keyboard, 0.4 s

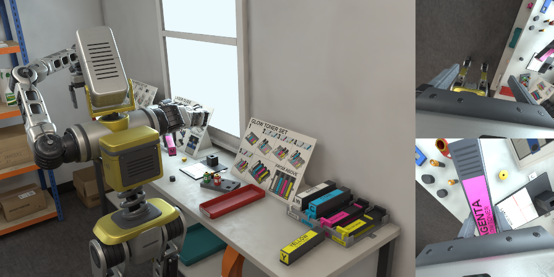R -242 765 1935, 0 100 0, 98 0 21, 39. L -517 430 1610, 0 100 0, 80 0 59, 110. Base. Camera 901, -2 36 93, 100 6 0

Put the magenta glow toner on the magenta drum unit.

R> d77 r66 s20 e14 x10
